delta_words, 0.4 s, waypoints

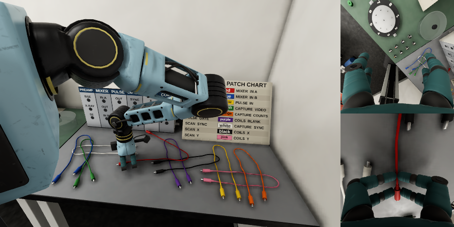R -150 517 508, 4 100 1, 28 0 -96, 1, tips 19 -9 107, 19 8 107, -19 12 107, -19 -12 108. L -661 158 548, 0 100 0, 69 0 73, 112, tips 19 66 131, 19 -66 131, -19 -66 131, -19 66 131. Base. Camera 520, 1 48 88, 100 -3 0

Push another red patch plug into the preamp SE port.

R left 1 up 5 open 26t500488502i500513502m500508501r500492501 L right 0 B500500500
